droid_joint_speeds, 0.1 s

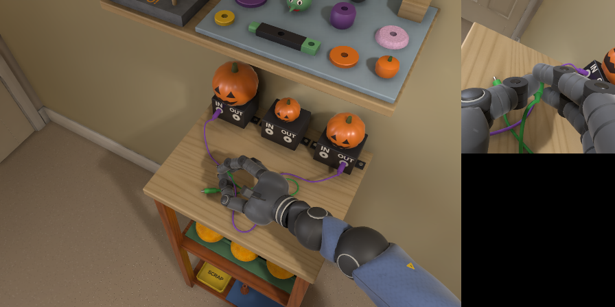R joints 66 43 -85 104 -15 -5 129, 864 46 86, 45 81 -38, 84 -24 49, 0, tips 0 -9 176, 15 3 176, -15 15 179. Torso joints 653. Base. Camera 415 -138 864, 53 21 -82, 33 -95 -3

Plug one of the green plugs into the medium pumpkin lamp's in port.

[-0.18, -0.07, 0.09, 0.19, 0.25, -0.93, 0.11, 1.00, 0.000, 0.000, 0.000, 0.000, 0.000, 0.000, 0.000, 0.010, 0.000, 0.000, 0.000, 0.000, 0.00]
